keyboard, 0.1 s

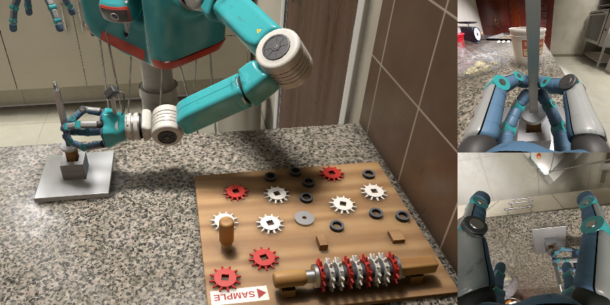R -431 390 1063, 0 100 0, 71 0 -70, 126, tips 0 -73 123, 72 0 123, 0 72 123, -72 0 123. L -347 555 845, -100 0 -8, -6 -71 70, 12, tips 0 12 121, 13 0 121, 0 -13 121, -13 0 121. Base. Camera 1568, 0 59 81, 100 0 0

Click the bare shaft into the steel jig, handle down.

L> f5 x12
